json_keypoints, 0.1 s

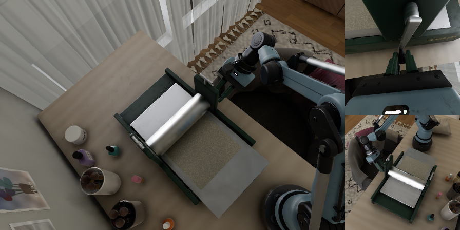R 364 188 63, -34 53 -78, 70 70 17, 20. Camera 35 244 732, 36 14 -92, 2 -99 -14
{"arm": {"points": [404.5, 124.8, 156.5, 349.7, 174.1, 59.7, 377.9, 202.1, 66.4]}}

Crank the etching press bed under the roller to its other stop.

{"arm": {"points": [380.2, 99.3, 163.4, 327.6, 151.0, 67.1, 351.2, 174.7, 72.9]}}
